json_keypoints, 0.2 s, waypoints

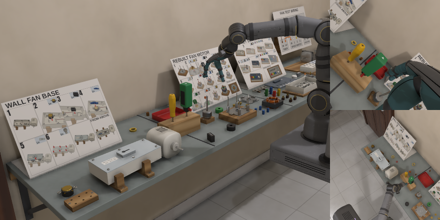R 424 224 274, 0 0 -100, 100 -4 0, 81, tips 13 -10 103, 18 89 104, 3 90 105. Base. Camera -522 1344 703, 70 -62 -36, -68 -73 -5
{"arm": {"points": [423.5, 223.4, 393.8, 373.6, 225.5, 273.7, 474.1, 221.9, 274.0], "thumb": [12.6, -10.3, 103.3], "index": [17.8, 89.0, 104.3], "middle": [3.4, 89.6, 105.3]}, "base": [0.0, 0.0, 0.000]}

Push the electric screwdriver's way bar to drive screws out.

{"arm": {"points": [429.6, 226.6, 389.8, 379.1, 228.5, 269.9, 479.7, 224.9, 269.7]}, "base": [52.5, 16.3, 0.000]}
